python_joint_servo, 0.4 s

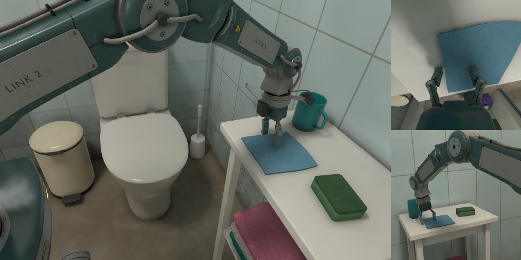R joints -11 64 55 -10 63 23, 679 104 792, -1 -15 -99, -12 -98 15, 50. Base. Camera 270 -322 1229, 32 72 -61, 92 -38 4
arm.servo_j([-0.200, 1.116, 0.968, -0.167, 1.101, 0.401])
arm.gripper.move(0.050)
base.move(0.000, 0.000, 0.000)

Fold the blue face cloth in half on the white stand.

arm.servo_j([-0.212, 1.101, 0.954, -0.284, 1.179, 0.454])
